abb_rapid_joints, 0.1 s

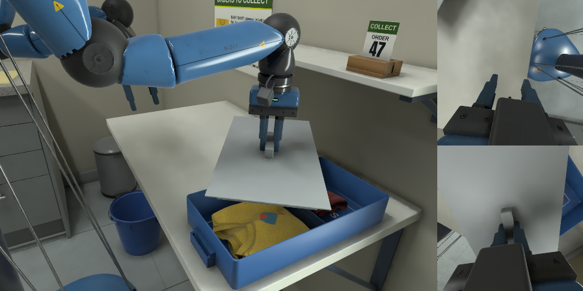R joints -8 22 78 0 -99 -55, 565 -147 974, 1 1 -100, 89 -45 0, 18. L joints -17 -22 130 7 -95 -66, 322 117 1004, 18 -18 -97, -98 -12 -16, 50. Torso joints 842. Base. Camera 286 -679 1257, 26 86 -44, 96 -29 1
T_ROB_R: MoveAbsJ [-8.0,21.6,77.7,0.2,-98.9,-55.2], vmax, fine, tool0;
T_ROB_R: g_MoveTo 17.6;
T_ROB_L: MoveAbsJ [-16.5,-22.3,130.4,6.7,-95.0,-66.2], vmax, fine, tool0;
T_ROB_L: g_MoveTo 50.4;
Set_torso [842.0];
Set_base [0.0,0.0,0.0];

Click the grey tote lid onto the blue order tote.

T_ROB_R: MoveAbsJ [-6.3,21.9,76.3,0.2,-97.7,-49.9], vmax, fine, tool0;
T_ROB_R: g_MoveTo 7.8;
Set_base [-0.1,0.0,0.0];
